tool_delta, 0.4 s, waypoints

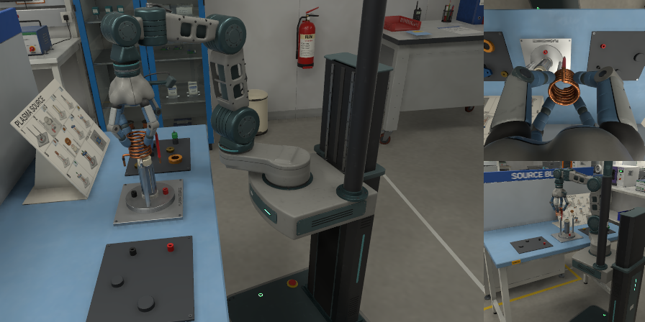R -275 419 927, 0 100 0, -62 0 -79, 53, tips 0 -36 157, 35 0 157, 0 36 158, -38 0 157. Base. Camera 1552, -1 47 88, 100 3 0

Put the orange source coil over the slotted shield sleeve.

R445454512501500500485t500513496i483500493m500480493r517500494 B500500499
